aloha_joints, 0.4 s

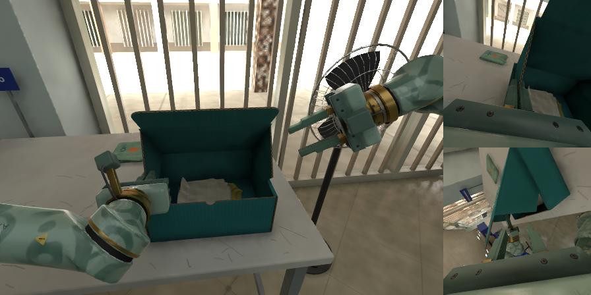R joints 119 66 -89 98 -61 70 33, 562 -216 255, 21 82 -53, -34 -45 -83, 41. L joints 112 31 -107 126 46 -107 140, 609 96 161, 96 -2 -26, -1 -100 3, 2. Torso joints 189. Base. Head -8 30. Camera 226 -13 446, 86 -12 -50, -14 -99 0
[1.959, 0.547, -1.870, 2.190, 0.809, -1.876, 2.451, 0.02, 2.077, 1.153, -1.555, 1.716, -1.062, 1.229, 0.583, 0.37, 0.189, 0.000, 0.000, 0.000, -0.140, 0.522]

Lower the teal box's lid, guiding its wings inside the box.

[1.942, 0.545, -1.879, 2.187, 0.775, -1.883, 2.463, 0.00, 1.980, 1.113, -1.503, 1.575, -0.857, 1.312, 0.493, 0.37, 0.189, 0.000, 0.000, 0.000, -0.140, 0.523]
